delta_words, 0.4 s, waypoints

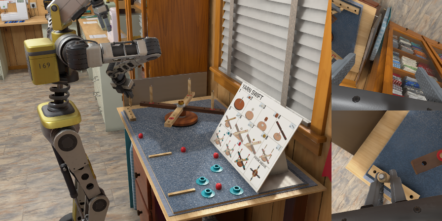R -204 658 1785, 27 82 50, 88 0 -48, 13. L -335 340 2002, 23 97 11, -43 0 90, 110. Base. Camera 778, -1 39 92, 100 2 0

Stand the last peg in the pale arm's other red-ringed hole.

R right 75 up 27 near 127 cw 5 close 13 L right 0 B500500500
